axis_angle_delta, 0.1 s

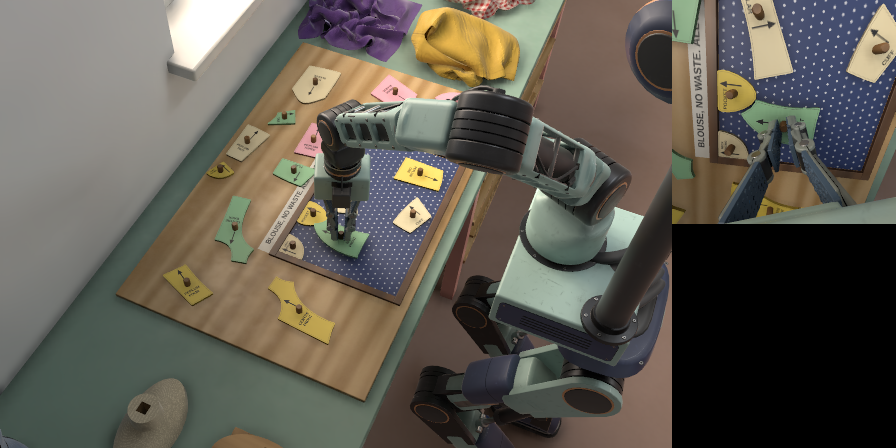R 412 88 48, 0 0 -100, -92 -38 0, 11. Base. Camera 62 887 1220, 25 -55 -80, -91 -42 0

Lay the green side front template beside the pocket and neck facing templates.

position: 0.0 -0.1 0.0; rotation: -0.40 0.69 -0.60 0.3; gripper: 0.0
